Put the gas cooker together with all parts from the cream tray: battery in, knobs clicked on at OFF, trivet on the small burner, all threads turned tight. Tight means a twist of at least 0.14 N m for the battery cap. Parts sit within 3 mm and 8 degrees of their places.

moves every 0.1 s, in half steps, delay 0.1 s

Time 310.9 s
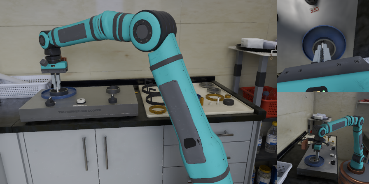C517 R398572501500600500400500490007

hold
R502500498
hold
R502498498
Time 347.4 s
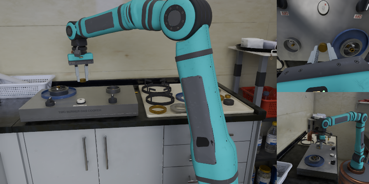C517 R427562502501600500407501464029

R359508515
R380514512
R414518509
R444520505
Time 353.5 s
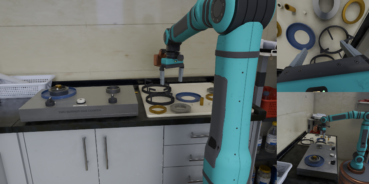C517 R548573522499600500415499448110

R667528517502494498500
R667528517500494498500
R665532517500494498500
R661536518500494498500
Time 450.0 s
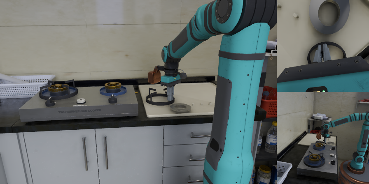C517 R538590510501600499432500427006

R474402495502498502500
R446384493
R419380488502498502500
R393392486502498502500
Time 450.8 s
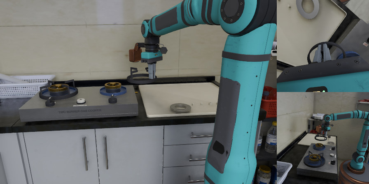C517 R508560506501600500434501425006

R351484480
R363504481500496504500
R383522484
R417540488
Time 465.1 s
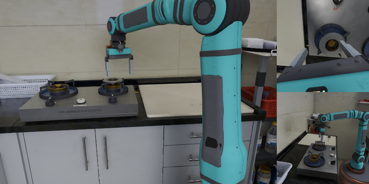C517 R481556512500600500411500455108

R664504489500468500460
R664512489502466500460
R664518489502466498460
R664522487502466498500
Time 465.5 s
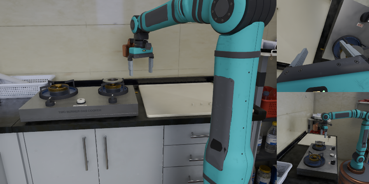C517 R508557511499600500421499438108

R664526487500468498500
R664528489500468498500
R664530489500468498473
R662534490500466498500
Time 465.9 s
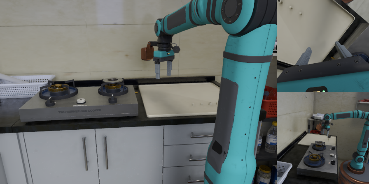C517 R536562509499600500435500424064

R662536490500466498500
R660538490500468498500
R662540490500468498500
R660542490500468496500
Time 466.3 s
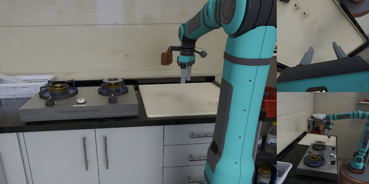C517 R560567507499600500449499414064

R660544490502468496500
R658546490502468498500
R654548490500468498500
R640548491500472498500
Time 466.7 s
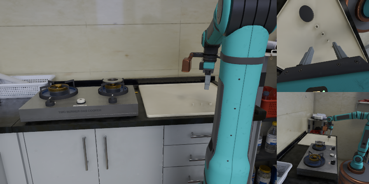C517 R590576506499600501469500405064

R620546494500476496500
R590540493500482496500
R560532495500488498500
R532520498
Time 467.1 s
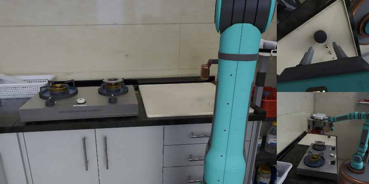C517 R609584505499600500482500402064

hold
hold
hold
R498498498
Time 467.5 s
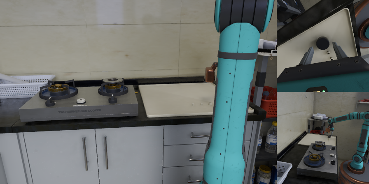C517 R612586505499600500483500401064

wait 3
R496498498
hold
R496498498
hold
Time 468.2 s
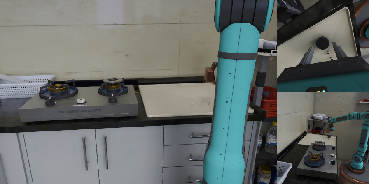C517 R612586505500600500483500401064

hold
R500514498
R500528498
R500542498
R500544498
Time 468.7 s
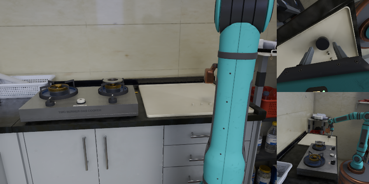C517 R612589505500600500483500401064

R500534498
R500520498
hold
hold
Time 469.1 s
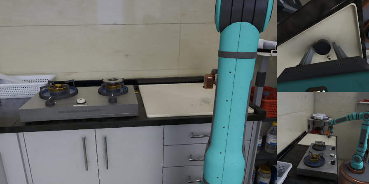C517 R612594505500600500483500401064

hold
R498498498500500500475
hold
hold
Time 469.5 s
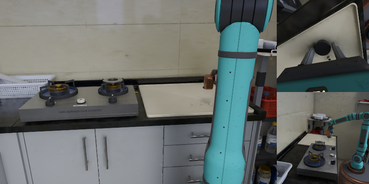C517 R612595505500600500483500401049

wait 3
R498474498
R490448497500496500500
R460418492500486498500
R425402486500474498500
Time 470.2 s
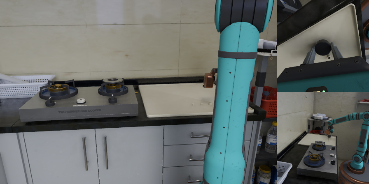C517 R611590504499600500485500401049

R389402478500464500500
R364416473500456500500
R348434472500450502500
R340446470500446502500
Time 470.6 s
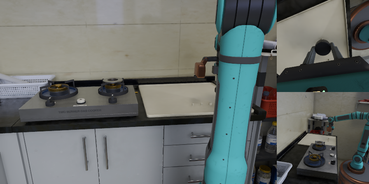C517 R592575501501600500506500400049

R336458471500444502500
R334464469500444502500
R332470469500444502500
R332476469500444502500
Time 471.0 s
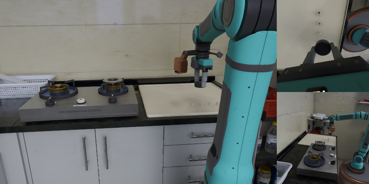C517 R565567496501600501538500407049

R332480469500444502500
R330484469498442502500
R330486469498442502500
R330490469498442502500
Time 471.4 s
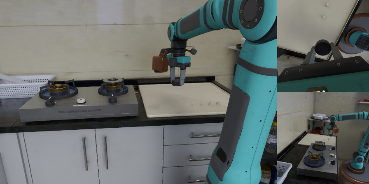C517 R536564491501600501566500425049

R330492469500444502500
R330496469500444502500
R330498469498442502500
R330500469498442502500
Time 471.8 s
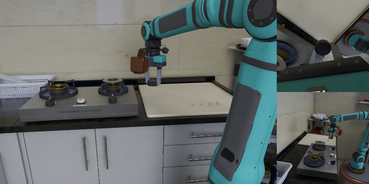C517 R508563486501600501587499451049

R330504469498442502500
R330504467500444502500
R330508467498444502500
R330512469498444502500
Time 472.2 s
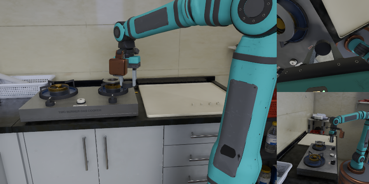C517 R479563481501600501599499483049

R332516469498442502500
R334520471500444502500
R348524472500448502500
R369528477500456502500
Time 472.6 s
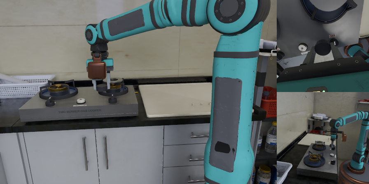C517 R450566476501600501599499516049

R405530481500468502500
R439530487500478502500
R468520494
hold
